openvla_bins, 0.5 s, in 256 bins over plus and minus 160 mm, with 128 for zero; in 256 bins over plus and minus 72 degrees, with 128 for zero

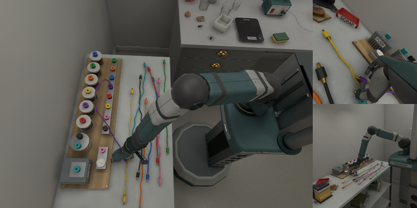R -161 277 959, 5 45 89, -97 24 -7, 15, tips 17 26 107, 17 69 108, 6 43 74. Base. Camera 994, 6 -44 -90

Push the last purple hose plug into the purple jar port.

124 131 130 128 128 128 40 128 128 128 128 128 128 128 128 128 128 128 128
